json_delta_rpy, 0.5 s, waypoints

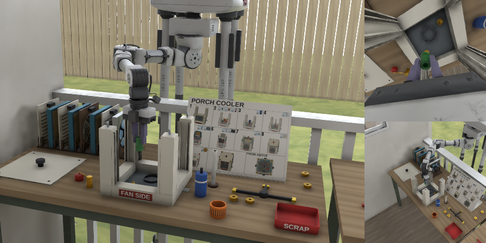R 848 -10 171, -1 2 -100, 24 97 2, 24. Base. Camera 2147 493 658, -93 -25 -29, -27 96 3

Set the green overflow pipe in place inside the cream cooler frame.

{"arm": {"position": {"x": 38.1, "y": -9.3, "z": -91.6}, "rotation": {"roll": -0.5, "pitch": -0.7, "yaw": 12.8}, "grip": 0.18}, "base": {"forward": -0.1, "left": 0.2, "turn_left": 0.0}}
